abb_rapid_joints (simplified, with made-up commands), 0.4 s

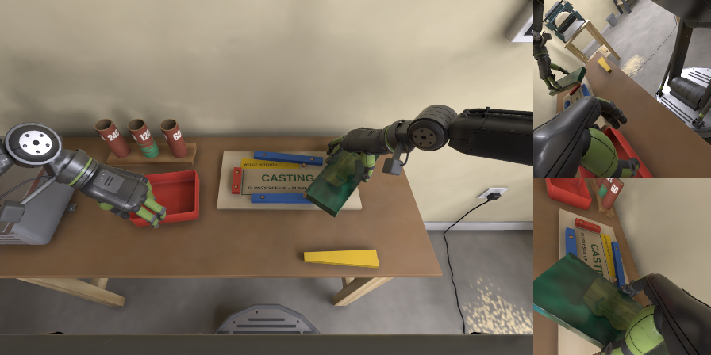R joints 91 57 -116 103 88 -28 -7, 480 -205 869, 1 -1 -100, 63 78 0, 85, tips 15 -2 125, 23 99 126, 6 97 125, -10 43 56, -22 42 51. L joints 81 77 -102 112 118 -59 -80, 333 271 889, 1 0 -100, 18 98 0, 54, tips 15 -12 124, 23 -82 125, 6 -81 125, -10 -40 66, -22 -39 60. Torso joints 441. Base. Head 0 56. Camera 94 0 1398, 56 0 -83, 0 -100 0
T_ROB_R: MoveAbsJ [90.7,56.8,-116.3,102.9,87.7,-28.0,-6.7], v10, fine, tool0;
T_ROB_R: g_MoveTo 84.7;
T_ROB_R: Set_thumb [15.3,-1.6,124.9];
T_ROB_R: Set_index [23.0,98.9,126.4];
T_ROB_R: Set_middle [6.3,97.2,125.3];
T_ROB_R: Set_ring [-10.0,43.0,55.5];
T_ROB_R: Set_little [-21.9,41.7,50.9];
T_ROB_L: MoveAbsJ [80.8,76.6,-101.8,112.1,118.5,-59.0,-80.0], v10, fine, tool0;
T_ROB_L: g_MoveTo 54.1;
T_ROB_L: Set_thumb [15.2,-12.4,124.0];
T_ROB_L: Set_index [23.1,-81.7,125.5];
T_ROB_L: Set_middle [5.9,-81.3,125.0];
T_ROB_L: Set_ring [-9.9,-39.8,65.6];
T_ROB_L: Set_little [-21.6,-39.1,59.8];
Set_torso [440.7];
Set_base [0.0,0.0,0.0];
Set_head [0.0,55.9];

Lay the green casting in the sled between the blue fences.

T_ROB_R: MoveAbsJ [82.0,50.0,-105.4,110.8,48.3,-43.3,49.1], v200, fine, tool0;
T_ROB_R: g_MoveTo 70.0;
T_ROB_R: Set_thumb [16.9,36.2,123.4];
T_ROB_R: Set_index [22.2,84.0,128.9];
T_ROB_R: Set_middle [6.0,75.1,123.2];
T_ROB_R: Set_ring [-10.2,43.4,55.3];
T_ROB_R: Set_little [-21.5,41.7,50.9];
T_ROB_L: MoveAbsJ [83.5,76.7,-104.5,112.2,119.1,-58.7,-80.3], v30, fine, tool0;
T_ROB_L: g_MoveTo 54.6;
T_ROB_L: Set_thumb [15.3,-12.1,123.8];
T_ROB_L: Set_index [23.2,-81.9,125.4];
T_ROB_L: Set_middle [5.8,-81.3,125.0];
T_ROB_L: Set_ring [-9.9,-39.9,65.7];
T_ROB_L: Set_little [-21.5,-39.1,59.8];
Set_torso [438.9];
Set_base [0.1,0.0,0.0];
Set_head [0.1,55.9];
